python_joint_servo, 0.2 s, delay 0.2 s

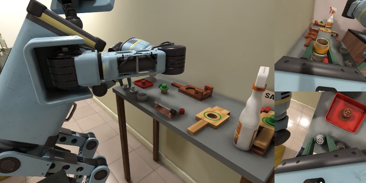R joints 124 15 -92 127 -110 82 -112, 376 36 22, 22 23 -95, 71 -70 0, 40. L joints 63 -3 -4 104 73 -88 132, 546 15 92, 14 -97 -19, -99 -14 -1, 43. Torso joints 272. Base. Camera 61 -754 366, 40 82 -42, 89 -46 -4
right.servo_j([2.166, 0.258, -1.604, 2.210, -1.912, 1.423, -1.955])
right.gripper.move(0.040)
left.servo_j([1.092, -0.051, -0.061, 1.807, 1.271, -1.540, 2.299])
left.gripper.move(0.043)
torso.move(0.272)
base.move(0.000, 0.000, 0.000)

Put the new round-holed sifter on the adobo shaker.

right.gripper.move(0.013)
left.gripper.move(0.034)
